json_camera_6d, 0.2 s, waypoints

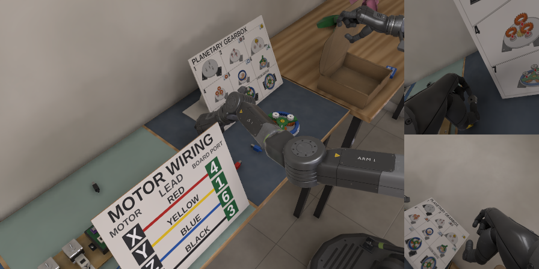R 454 -340 1182, -64 20 74, -65 -66 -38, 20, tips 17 23 107, 17 71 108, 7 44 74, -10 41 66, -21 39 59. L 23 9 1259, 0 69 72, 94 25 -25, 9, tips 18 -30 107, 18 -62 109, 7 -45 63, -10 -42 56, -22 -42 51. Base. Camera 958, 0 -70 -72
{"right": {"position": [0.454, -0.340, 1.182], "rotation": [-0.412, 0.722, -0.556, -0.648, -0.661, -0.378], "gripper": 0.020, "thumb": [0.017, 0.023, 0.107], "index": [0.017, 0.071, 0.108], "middle": [0.007, 0.044, 0.074], "ring": [-0.010, 0.041, 0.066], "little": [-0.021, 0.039, 0.059]}, "left": {"position": [0.023, 0.009, 1.259], "rotation": [0.353, -0.674, 0.649, 0.936, 0.252, -0.247], "gripper": 0.009, "thumb": [0.018, -0.030, 0.107], "index": [0.018, -0.062, 0.109], "middle": [0.007, -0.045, 0.063], "ring": [-0.010, -0.042, 0.056], "little": [-0.022, -0.042, 0.051]}, "base": [0.000, 0.000, 0.000]}

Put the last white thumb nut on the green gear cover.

{"right": {"position": [0.454, -0.339, 1.182], "rotation": [-0.413, 0.721, -0.557, -0.648, -0.662, -0.377], "gripper": 0.020, "thumb": [0.017, 0.022, 0.107], "index": [0.017, 0.071, 0.107], "middle": [0.007, 0.044, 0.074], "ring": [-0.010, 0.041, 0.066], "little": [-0.021, 0.039, 0.058]}, "left": {"position": [0.063, -0.017, 1.238], "rotation": [0.417, -0.654, 0.630, 0.909, 0.298, -0.292], "gripper": 0.000, "thumb": [0.018, -0.037, 0.104], "index": [0.020, -0.052, 0.104], "middle": [0.007, -0.045, 0.062], "ring": [-0.010, -0.044, 0.055], "little": [-0.021, -0.041, 0.051]}, "base": [0.000, 0.000, 0.000]}
